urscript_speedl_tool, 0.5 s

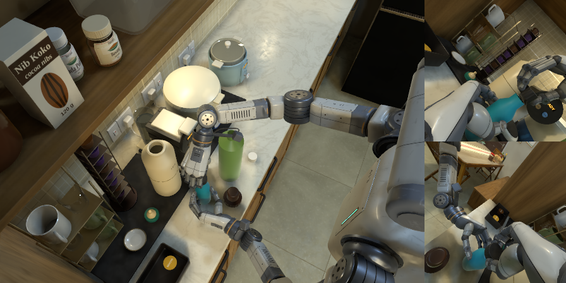R -52 909 446, 0 100 0, -36 0 -93, 27, tips 16 26 124, 21 69 126, 4 67 125, -12 61 122, -28 62 109. L -51 994 432, -27 -1 96, 96 1 27, 41, tips 16 -19 124, 20 -74 125, 4 -75 126, -12 -74 122, -28 -69 109. Camera 1087, -2 84 54, 100 2 0

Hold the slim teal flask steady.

speedl(in_tool([-0.007, -0.005, 0.018, 0.00, 0.00, 0.00]), a=5) # right
rq_move(223) # right
set_thumb([-0.002, 0.000, 0.002]) # right
set_index([0.000, 0.000, 0.000]) # right
set_middle([0.000, 0.000, 0.000]) # right
set_ring([0.000, 0.000, 0.000]) # right
set_little([0.000, 0.000, 0.000]) # right
speedl(in_tool([0.000, 0.000, 0.000, 0.00, 0.00, 0.00]), a=5) # left
rq_move(185) # left
set_thumb([-0.003, 0.001, 0.000]) # left
set_index([0.000, 0.000, 0.000]) # left
set_middle([0.000, 0.000, 0.000]) # left
set_ring([0.000, 0.000, 0.000]) # left
set_little([0.000, 0.000, 0.000]) # left
